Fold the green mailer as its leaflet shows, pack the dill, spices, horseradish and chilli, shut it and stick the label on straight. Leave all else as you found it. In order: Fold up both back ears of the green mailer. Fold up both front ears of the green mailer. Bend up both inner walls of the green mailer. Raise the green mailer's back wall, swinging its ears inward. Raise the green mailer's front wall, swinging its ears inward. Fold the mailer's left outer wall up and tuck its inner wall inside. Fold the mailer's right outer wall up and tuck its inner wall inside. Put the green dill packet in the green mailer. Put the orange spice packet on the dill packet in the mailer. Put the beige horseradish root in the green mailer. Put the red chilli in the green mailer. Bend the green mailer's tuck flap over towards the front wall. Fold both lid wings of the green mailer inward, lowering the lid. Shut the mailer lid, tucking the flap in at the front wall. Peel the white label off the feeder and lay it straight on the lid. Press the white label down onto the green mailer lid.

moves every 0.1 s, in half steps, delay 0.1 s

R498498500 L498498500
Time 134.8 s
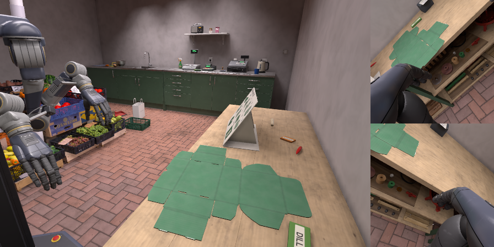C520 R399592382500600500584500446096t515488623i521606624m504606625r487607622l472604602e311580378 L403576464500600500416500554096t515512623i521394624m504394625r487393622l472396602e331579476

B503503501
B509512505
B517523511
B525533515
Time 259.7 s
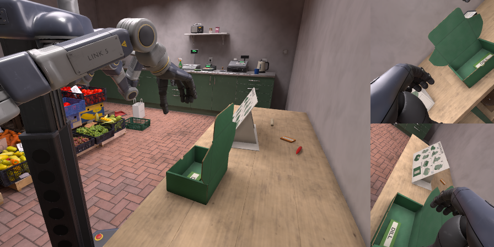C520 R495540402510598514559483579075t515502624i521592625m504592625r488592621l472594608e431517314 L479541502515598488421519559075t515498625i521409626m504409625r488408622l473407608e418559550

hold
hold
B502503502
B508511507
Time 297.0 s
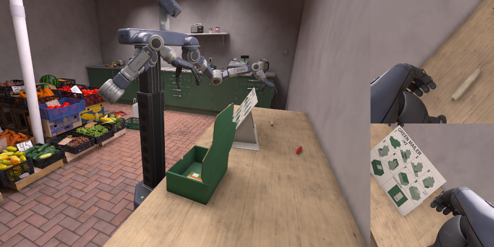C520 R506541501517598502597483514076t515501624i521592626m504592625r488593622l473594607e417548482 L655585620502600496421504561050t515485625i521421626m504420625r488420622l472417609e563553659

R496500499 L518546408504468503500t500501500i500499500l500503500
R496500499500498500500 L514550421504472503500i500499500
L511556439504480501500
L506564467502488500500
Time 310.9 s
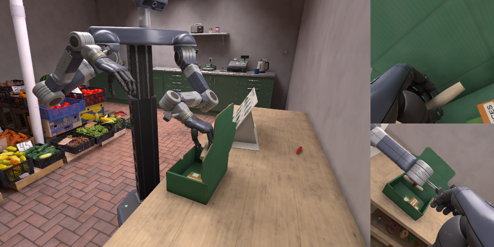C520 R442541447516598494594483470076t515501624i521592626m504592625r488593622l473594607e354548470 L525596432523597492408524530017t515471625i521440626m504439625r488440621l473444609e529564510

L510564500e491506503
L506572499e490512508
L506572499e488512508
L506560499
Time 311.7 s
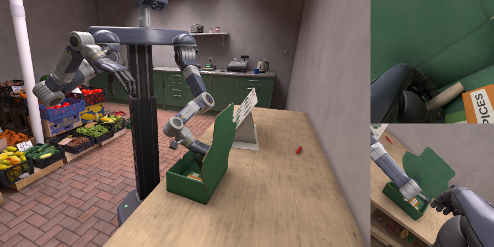C520 R442541447516598494594483470076t515501624i521592626m504592625r488593622l473594607e354548470 L528620431524597494407525526017t515471625i521440626m504439625r488440621l473444609e526567511

Lt500501500i500499500m500499500r500499500l500499500
Lt500503500i500498500m500498500r500498500l500497500
L502502502t500504500i500497500m500496500r500497500l500496500
Lt500505500i500495500m500495500r500495500l500494500
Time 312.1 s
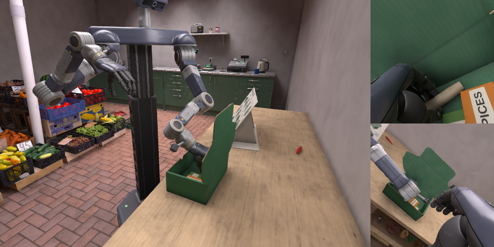C520 R442541447516598494594483470076t515501624i521592626m504592625r488593622l473594607e354548470 L528621430524597493407525526020t515472624i521437626m504437625r487438621l473442609e525567511

Lt500505500i500495499r500495500l500491500
Li500497499r500496500l500491500
Lt500505500
hold
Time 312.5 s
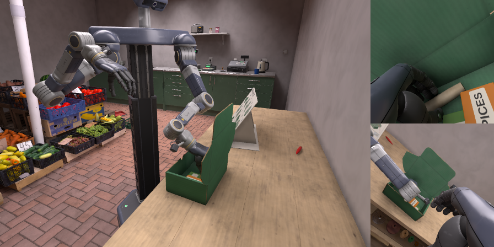C520 R442541447516598494594483470076t515501624i521592626m504592625r488593622l473594607e354548470 L528621430524597493407524526026t515474624i521432625m504433625r487433621l473432609e525567511

Lt500504501
Lt500504501m501499500
Lt500501501i500501500
Lt500495499i500503499m500501499
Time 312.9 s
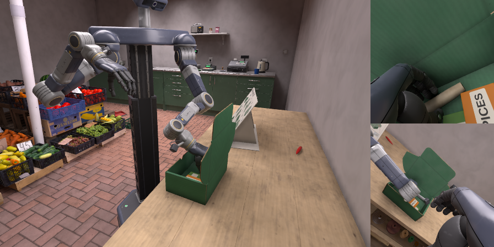C520 R442541447516598494594483470076t515501624i521592626m504592625r488593622l473594607e354548470 L528621430524597493407525526027t515474624i521432625m504433625r487432621l473430609e525567511

Lt500491498i500505499m500502499
L501496504t500501500i500499500m500499500
L497470506t500504501
L493442507i500497501
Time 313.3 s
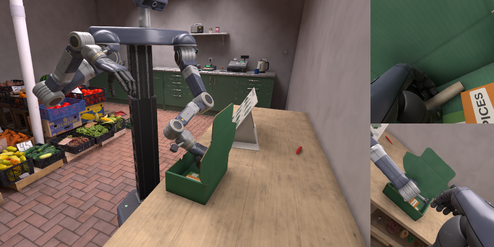C520 R442541447516598494594483470076t515501624i521592626m504592625r488593622l473594607e354548470 L528621430524597494407524526022t515471623i521434625m504433625r487432621l473430609e526567511

L490416508
L490402508e519480487
L492396509e520474481
L492402511500502500500t500506501i500495500m500495501r500494500l500494500e517478485
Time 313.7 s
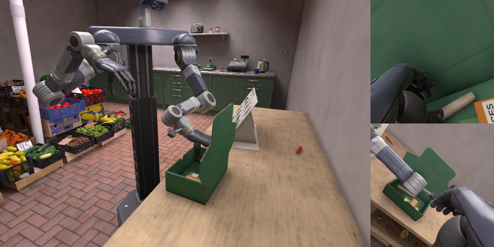C520 R442541447516598494594483470076t515501624i521592626m504592625r488593622l473594607e354548470 L526602432524597493407525526027t515474624i521432626m504432625r487432621l473430609e529564509

L499426526500516500500t500508501i500492500m500492501r500491500l500491500e528494511
L504450543502530500500t500507500m500493500r500493500
L507462552502534502500
L509462550502534502500
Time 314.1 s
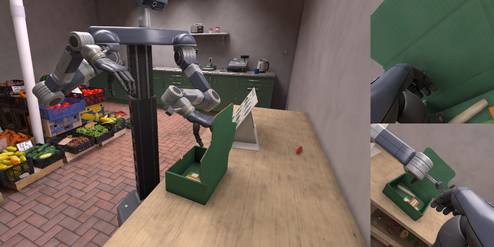C520 R442541447516598494594483470076t515501624i521592626m504592625r488593622l473594607e354548470 L526587438522597490412524540042t515481625i521425626m504425625r487424621l473422609e537565516

L508462548502534500500
L506462548502536500500
L506462548502536500500e537502553
L506460548502534500500
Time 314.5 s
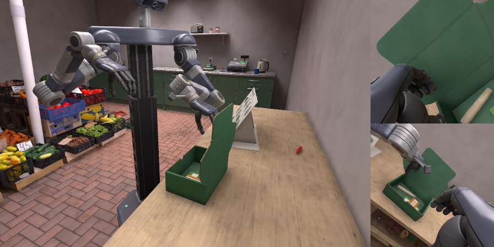C520 R442541447516598494594483470076t515501624i521592626m504592625r488593622l473594607e354548470 L527580447519597487423523560043t515482624i521424626m504424625r487424621l473422609e543567526

L508460548502534500500
L508462548502534500500
L508462548502534502500
L508460548502534502500
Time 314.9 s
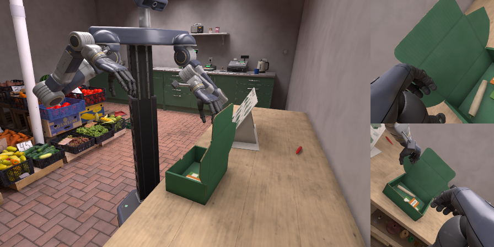C520 R442541447516598494594483470076t515501624i521592626m504592625r488593622l473594607e354548470 L528570458514598483445522580043t515482624i521424626m504424625r487424621l473421609e550567541

L508460548502534500500e525488553
L508462548502536500500
L508462548502536500500
L506460548502534500500
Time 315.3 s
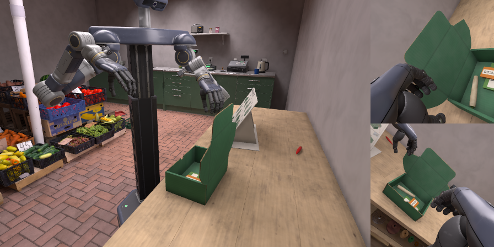C520 R442541447516598494594483470076t515501624i521592626m504592625r488593622l473594607e354548470 L529562467509598481465521591043t515482624i521424626m504424625r487424621l473421609e554565551

L506460548502534502500
L506460546502536502500
L506462546502536500500
L506462548502534500500
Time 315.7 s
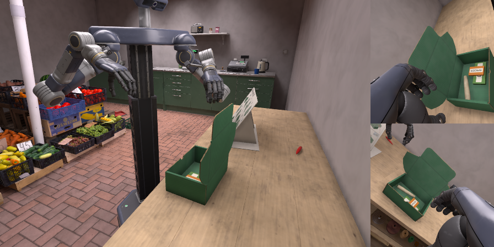C520 R442541447516598494594483470076t515501624i521592626m504592625r488593622l473594607e354548470 L531552478503598480494520598043t515482624i521424626m504424625r487424621l473421609e557561563

L506462548504534503500
L506462548504536503500
L506462548502536502500
L505464541502532502500
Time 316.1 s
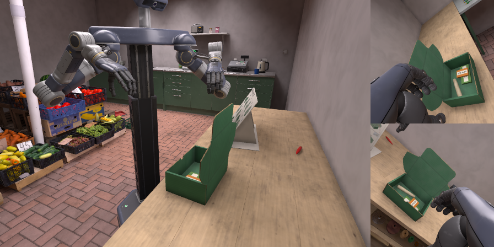C520 R442541447516598494594483470076t515501624i521592626m504592625r488593622l473594607e354548470 L532545488498598482516518597043t515482624i521424626m504424625r487424621l473421609e559558567

L502480525502518500500
L499494508502506500500
L498500502
hold
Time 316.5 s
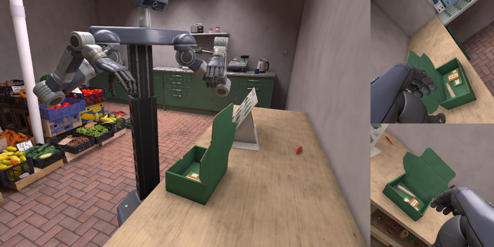C520 R442541447516598494594483470076t515501624i521592626m504592625r488593622l473594607e354548470 L532540493495598483531518593043t515482624i521424626m504424625r487424621l473421609e561556569

hold
hold
L500500502
L500502502
hold
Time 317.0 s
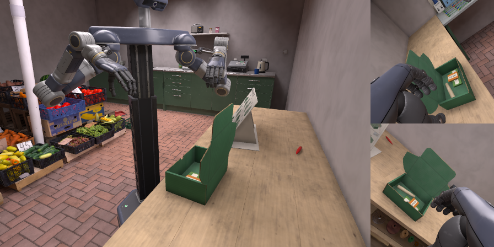C520 R442541447516598494594483470076t515501624i521592626m504592625r488593622l473594607e354548470 L532541493495598483531518594043t515482624i521424626m504424625r487424621l473421609e561556569

hold
hold
B497502496
B490509484
L499498506 B481517468
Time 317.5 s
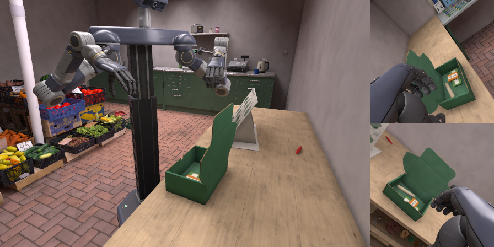C520 R441541448516599494593483469076t515501624i521592626m504592625r488593622l473594607e353548474 L532541493494598484532517593043t515482624i521424626m504424625r487424621l473421609e561556569

B473525454
B467532444
B462537436
B460539431
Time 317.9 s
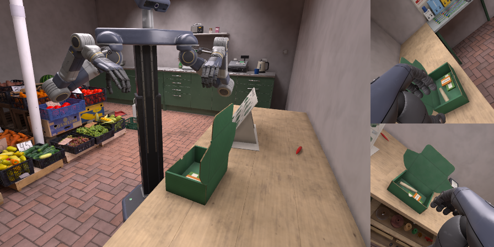C520 R431541467515598492588483455076t515501624i521592626m504592625r488593622l473594607e348548509 L528541498492598484545517587043t515482624i521424626m504424625r487424621l473421609e569556568

B460539431
B463537435
B467533442
B473527453
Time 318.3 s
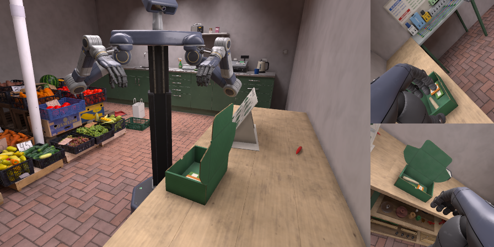C520 R424541491514598489578483440076t515501624i521592626m504592625r488593622l473594607e349548542 L524541504489598486560518578043t515482624i521424626m504424625r487424621l473421609e576556566

B480519466
B489510481
hold
hold
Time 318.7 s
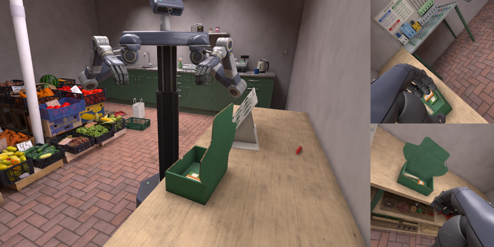C520 R423540507512598487571483432076t515501624i521592626m504592625r488593622l473594607e353548565 L524541508487598487569518570043t515482624i521424626m504424625r487424621l473421609e582556563

hold
hold
hold
hold
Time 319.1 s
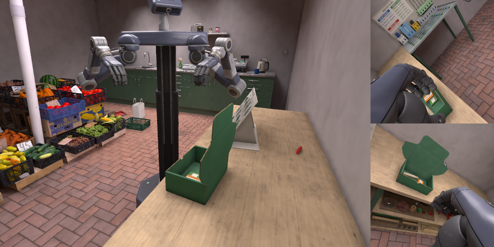C520 R421541505512598488571483432076t515501624i521592626m504592625r488593622l473594607e353548565 L522541507488598488569517571043t515482624i521424626m504424625r487424621l473421609e581556563

hold
hold
hold
hold
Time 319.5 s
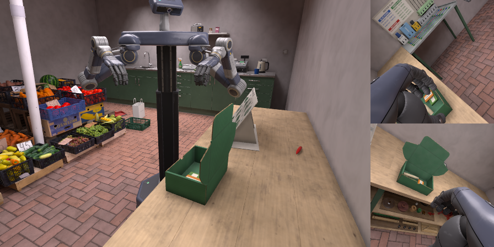C520 R422541506512598488571483432076t515501624i521592626m504592625r488593622l473594607e353548565 L523541507488598487569518571043t515482624i521424626m504424625r487424621l473421609e581556563

L541500497502484500500
L585500491504470501500
L599500489504464501500
L600502487504464499500e506498538
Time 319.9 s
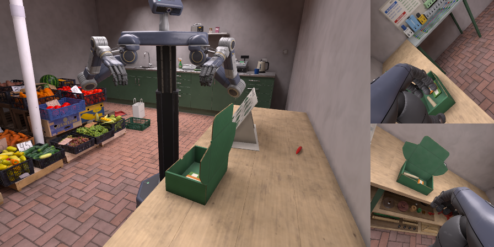C520 R422541506512598488571483432076t515501624i521592626m504592625r488593622l473594607e353548565 L534541506489599488557516580043t515482624i521424626m504424625r487424621l473421609e582557570

L598502487504464499500e508494534
L596500487504464499500e507492528
L596500487504464499500e508492522
L598500487504464499500e509490518
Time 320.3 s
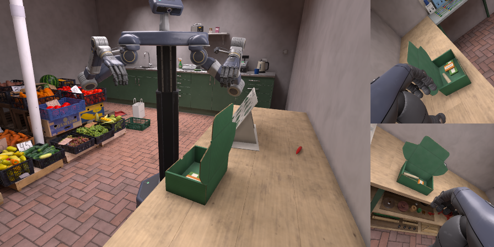C520 R422541506512598488571483432076t515501624i521592626m504592625r488593622l473594607e353548565 L554541503492599488536514592043t515482624i521424626m504424625r487424621l473421609e583556575

L598500487504464499500e510488514
L596500487504464499500e510486510
L596502487502464498500e511486508
L596500487502464498500e511482504
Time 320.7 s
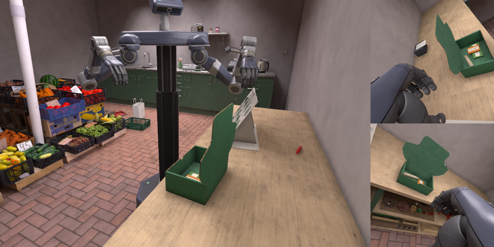C520 R422541506512598488571483432076t515501624i521592626m504592625r488593622l473594607e353548565 L578542500495599490506510599043t515482624i521424626m504424625r487424621l473421609e585553579

L596500487504464499500e513478498
L596500487504464499500e513478494
L596500485504464499500e514478490
L596500485504464499500e516472491
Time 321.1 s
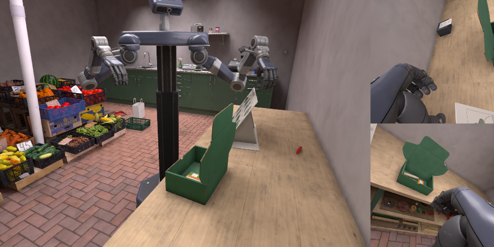C520 R422541506512598488571483432076t515501624i521592626m504592625r488593622l473594607e353548565 L600542497497600493479506597043t515482624i521424626m504424625r487424621l473421609e588548578

L594500486502464498500
L594500486502464498500
L594500484504464499500
L596500485504464499500
